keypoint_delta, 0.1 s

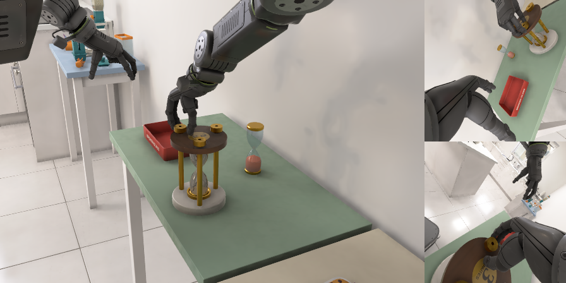R -58 361 842, 3 100 -1, -67 2 75, 35, tips 12 16 104, 20 64 105, 5 63 105, -8 35 52, -18 33 47. L -244 304 1027, -3 95 31, -100 0 -9, 81, tips 13 11 103, 20 -89 104, 5 -89 105, -8 -34 56, -18 -32 50. Base. Camera 533, 0 42 91, 100 -1 0

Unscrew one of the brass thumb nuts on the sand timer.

R500498500476501486511499517t500500500i500499500m500500500r500499503l500500501 L500500501t500500500i500500500m500500500r500499499l500500500 B500500500
